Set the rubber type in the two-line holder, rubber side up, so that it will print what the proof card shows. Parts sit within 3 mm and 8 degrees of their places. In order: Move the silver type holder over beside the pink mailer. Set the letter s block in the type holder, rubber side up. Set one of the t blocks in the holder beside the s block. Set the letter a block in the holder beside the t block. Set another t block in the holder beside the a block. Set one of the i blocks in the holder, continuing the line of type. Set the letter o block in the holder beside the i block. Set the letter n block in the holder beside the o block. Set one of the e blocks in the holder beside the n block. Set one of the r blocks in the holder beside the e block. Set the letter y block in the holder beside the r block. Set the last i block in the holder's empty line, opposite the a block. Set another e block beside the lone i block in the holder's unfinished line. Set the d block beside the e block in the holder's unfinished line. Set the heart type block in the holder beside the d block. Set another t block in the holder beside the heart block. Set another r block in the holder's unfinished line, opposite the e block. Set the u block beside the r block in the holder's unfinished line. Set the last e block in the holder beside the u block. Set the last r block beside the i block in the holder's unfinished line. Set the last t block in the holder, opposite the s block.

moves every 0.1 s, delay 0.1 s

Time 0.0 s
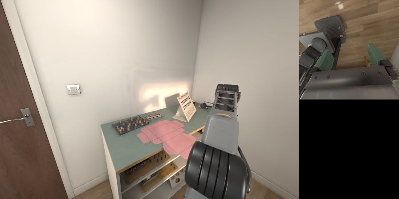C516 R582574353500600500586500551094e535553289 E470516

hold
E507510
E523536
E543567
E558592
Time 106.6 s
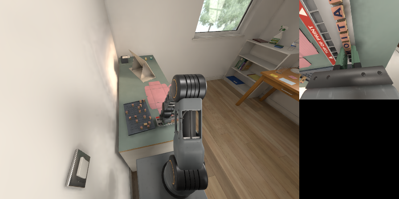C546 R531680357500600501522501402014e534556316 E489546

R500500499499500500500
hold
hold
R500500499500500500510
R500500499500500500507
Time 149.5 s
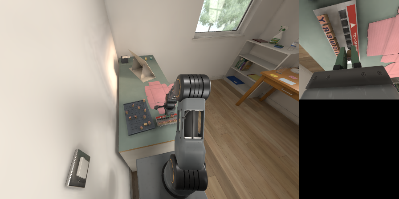C546 R537671369500600500478500598014e537556316 E489546

hold
R500506500
R501511499
R501512499
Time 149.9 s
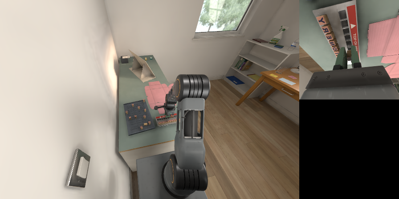C546 R537674369500600500478500598014e537557318 E489546

R500510500
R500509500
R500508500
R500507500
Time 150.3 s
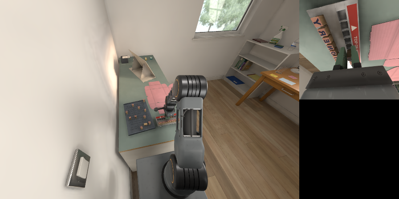C546 R537678369500600500478500598014e537559320 E489546

R500508499
R500509499
hold
hold
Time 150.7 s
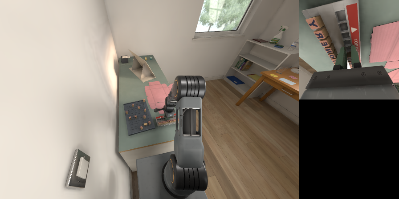C546 R537680369500600500478500598014e537560321 E489546

R500500499499500500510
R500500499499500500507
hold
hold
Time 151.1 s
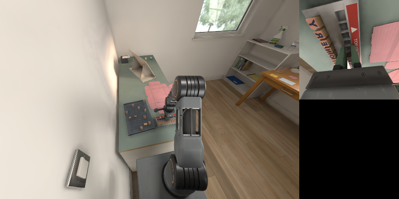C546 R537680369500600500478500598014e537560321 E489546

hold
hold
R500498501
R500490501
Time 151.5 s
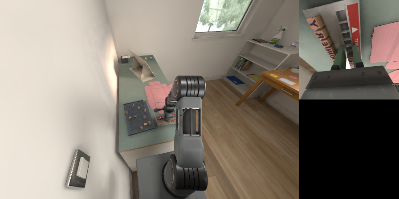C546 R537680369500600500478500598021e537560321 E489546

R498482500
R492484500500498500500
R483490501500495500500
R468493504500491500500
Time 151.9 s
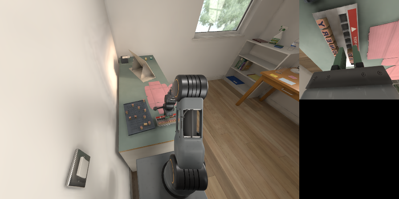C546 R533674369500600500475500597021e535557318 E489546

R454494505500487500500
R442497505500484500500
R435500506500482500500
R438505506500482500500
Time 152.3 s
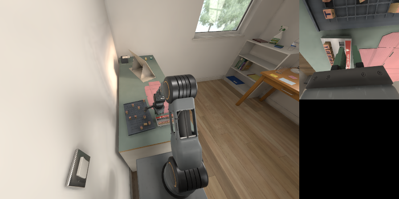C546 R513672371500600500456500590021e527557317 E489546

R447508505500484501500
R463508504500489501500
R478506502500494500500
R489503501
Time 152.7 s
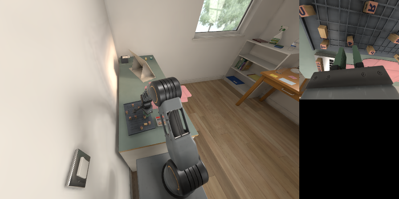C546 R493675372501600500439500579021e515562319 E489546

R497501501500499501500
hold
hold
R501505500
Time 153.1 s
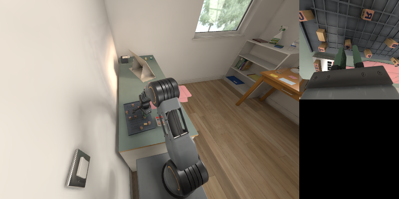C546 R491675372500600500438500578021e514563320 E489546

R501510500
R501511500
R500509500500501500487
R500505500
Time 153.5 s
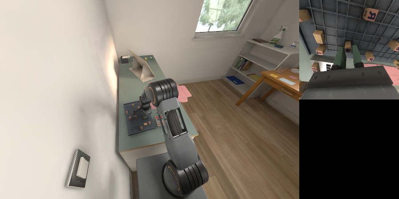C546 R492679372500600500438500579021e513566322 E489546

hold
hold
hold
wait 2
R500495500
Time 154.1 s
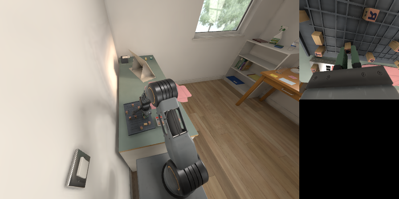C546 R492680372500600500438500579014e513566322 E489546

R500488500
R500480500
R501476500
R503481500500505500500
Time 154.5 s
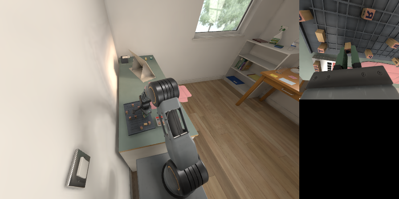C546 R492674372500600500438500579014e515562319 E489546

R505489500500512500500
R509493499500524500500
R514494498500535500500
R518496498500544500500
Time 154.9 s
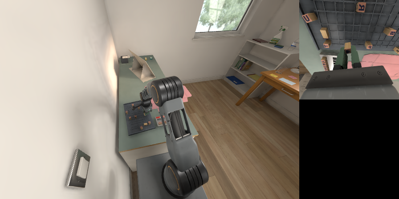C546 R495669372500600500462500592014e517559316 E489546

R520499498499550500500
R521500498499552500500
R521500498500552500500
R521500497500552500500
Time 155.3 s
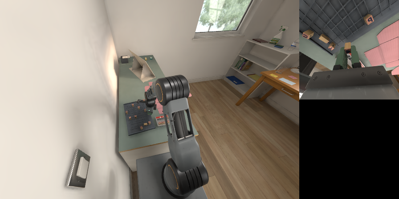C546 R502668371500600500525500597014e520557316 E489546

R521500497500552500500
R521500498500552500500
R521500498500553500500
R521500497499553500500
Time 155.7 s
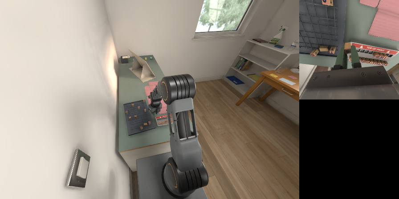C546 R513668370500600500591500541014e526555315 E489546

R521500498500552500500
R521500498500553500500
R521501497500553500500
R521502498500552500500
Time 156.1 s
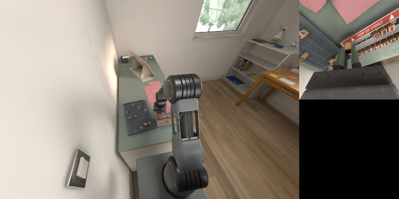C546 R522668369500600500593500463014e530554315 E489546

R521504498500552500500
R518506497500547500500
R516507498500540500500
R511505499500529500500
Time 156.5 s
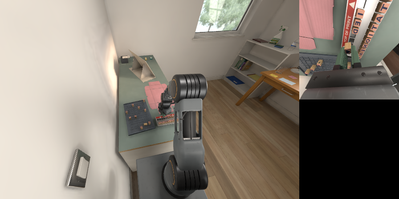C546 R530670368500600500543500410014e534555316 E489546

R506503499500517500500
R503501499500508500500
hold
hold
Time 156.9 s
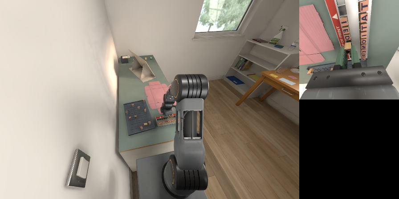C546 R533671368500600500522500402014e535555316 E489546

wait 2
R500503500
R499505499
R499507499
R500508499
